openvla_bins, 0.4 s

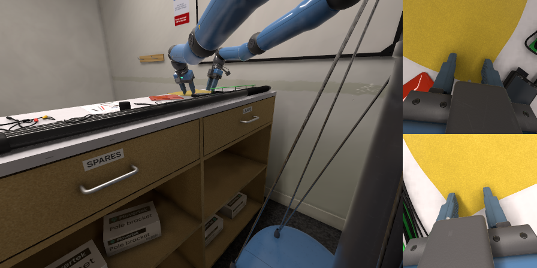R 58 -291 1178, -30 94 14, -51 -28 82, 44. L -70 -240 1031, 22 63 74, 93 10 -36, 44. Camera 1041, -2 -94 -34

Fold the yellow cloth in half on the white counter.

129 130 128 128 128 128 119 128 130 128 128 128 128 120
